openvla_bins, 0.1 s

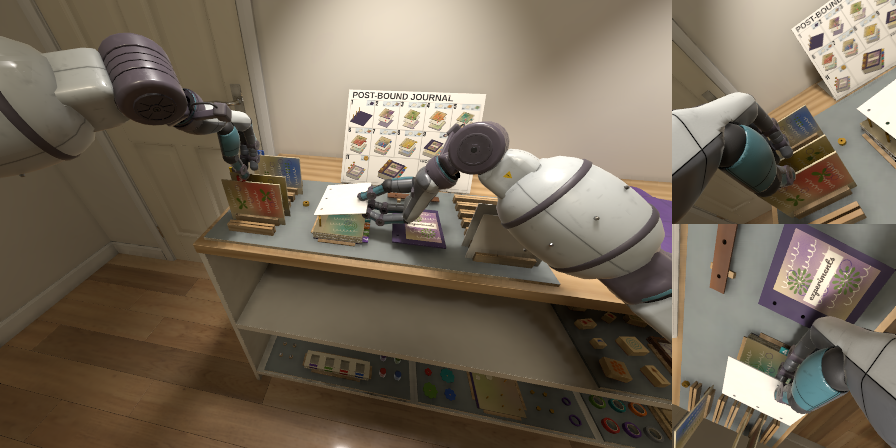R 72 -56 589, -91 -3 42, 23 80 56, 0, tips 21 49 153, 30 67 154, 6 66 155. L -206 -131 576, 5 65 75, -18 75 -64, 12, tips 21 -42 153, 30 -74 155, 5 -74 154. Base. Camera 413, 0 -79 -61

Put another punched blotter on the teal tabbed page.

125 128 128 129 133 120 0 128 128 128 128 128 128 128 128 128 128 129 129 128 128 128 26 128 128 128 128 128 128 128 128 128 128 128 128
